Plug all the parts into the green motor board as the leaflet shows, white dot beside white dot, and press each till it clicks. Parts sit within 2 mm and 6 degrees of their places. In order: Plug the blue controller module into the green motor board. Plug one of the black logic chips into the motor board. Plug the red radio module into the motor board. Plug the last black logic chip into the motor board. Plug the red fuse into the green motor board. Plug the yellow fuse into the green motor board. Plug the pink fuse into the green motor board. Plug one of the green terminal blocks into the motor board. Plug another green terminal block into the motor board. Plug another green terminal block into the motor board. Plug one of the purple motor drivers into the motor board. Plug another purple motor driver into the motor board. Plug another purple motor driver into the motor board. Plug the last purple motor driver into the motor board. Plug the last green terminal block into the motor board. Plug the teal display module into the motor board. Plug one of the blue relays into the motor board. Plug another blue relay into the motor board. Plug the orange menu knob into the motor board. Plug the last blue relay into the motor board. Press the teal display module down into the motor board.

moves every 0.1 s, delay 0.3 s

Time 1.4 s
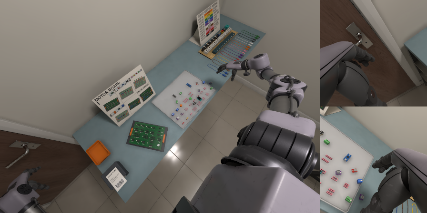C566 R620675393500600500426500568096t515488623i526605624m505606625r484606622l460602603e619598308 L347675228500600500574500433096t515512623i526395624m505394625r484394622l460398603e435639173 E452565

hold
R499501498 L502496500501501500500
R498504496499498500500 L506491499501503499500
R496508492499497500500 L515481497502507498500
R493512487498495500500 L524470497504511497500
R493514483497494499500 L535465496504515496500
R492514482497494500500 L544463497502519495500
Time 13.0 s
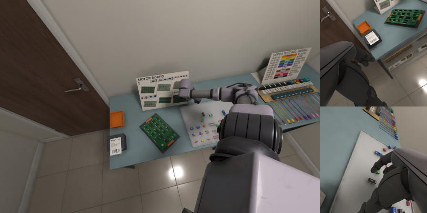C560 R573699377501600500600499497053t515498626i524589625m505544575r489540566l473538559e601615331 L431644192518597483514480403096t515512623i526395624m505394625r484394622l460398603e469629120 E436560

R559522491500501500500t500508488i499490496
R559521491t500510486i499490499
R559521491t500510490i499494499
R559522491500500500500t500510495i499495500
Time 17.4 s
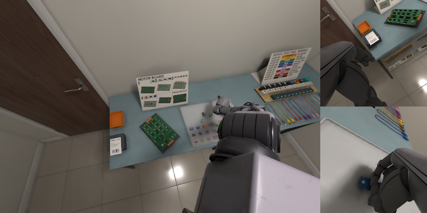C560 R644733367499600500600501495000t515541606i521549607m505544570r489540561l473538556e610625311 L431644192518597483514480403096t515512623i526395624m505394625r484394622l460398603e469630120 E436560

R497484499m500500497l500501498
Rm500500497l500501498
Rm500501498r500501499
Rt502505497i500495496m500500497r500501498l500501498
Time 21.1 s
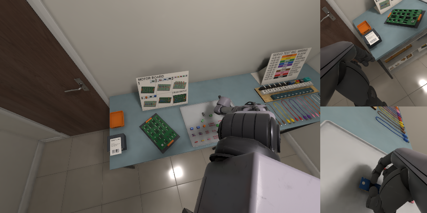C560 R645732367499600500600501497000t516536608i522556609m505543568r489540560l473538555e611624311 L431644192518597483514480403096t515512623i526395624m505394625r484394622l460398603e469630120 E436560

R489479498
R476479496499498500500m500501498r500501499l500501498
R458483493499496500500
R445489489499495500500
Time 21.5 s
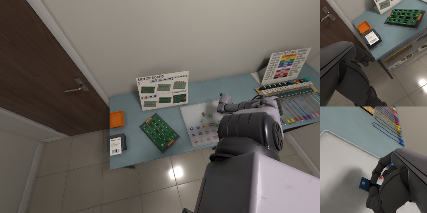C560 R644724367500600500600500498000t516536608i522556609m505543564r488541557l473539553e618613313 L431644192518597483514480403096t515512623i526395624m505394625r484394622l460398603e469629120 E436560

R436494487500494501500r500501499l500501499
R434498488500494501500
R435500489500494500500
R435501489500494500500
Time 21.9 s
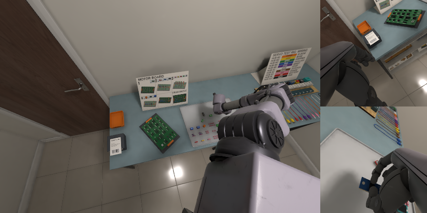C560 R629717364500600500600500503000t516536608i522556609m505544563r488542556l472539551e620602320 L431644192518597483514480403096t515512623i526395624m505394625r484394622l460398603e469630120 E436560

R433501488500493501500
R433501489500493501500
R433501489500494500500
R434501488500494500500
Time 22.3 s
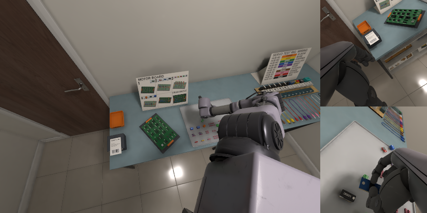C560 R598717358500600500599500513000t516536608i522556609m505544563r488543555l472540550e618610316 L431644192517597483514480403096t515512623i526395624m505394625r484394622l460398603e469630120 E436560

R434501488500494500500
R434501488500494500500
R433501488500494500500
R433501488500493500500
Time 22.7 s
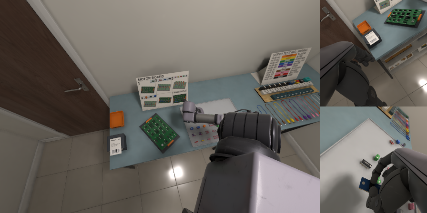C560 R571717353500600500598500522000t516536608i522556609m505544563r488543555l472540550e607632304 L431644192517597483514480403096t515512623i526395624m505394625r484394622l460398603e469630120 E436560

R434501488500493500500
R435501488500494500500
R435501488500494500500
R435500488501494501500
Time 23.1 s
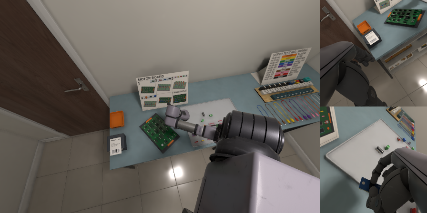C560 R543717348500600499595500531000t516536608i522556609m505544563r488543555l472540550e584650292 L431644192517597483514480403096t515512623i526395624m505394625r484394622l460398603e469630120 E436560

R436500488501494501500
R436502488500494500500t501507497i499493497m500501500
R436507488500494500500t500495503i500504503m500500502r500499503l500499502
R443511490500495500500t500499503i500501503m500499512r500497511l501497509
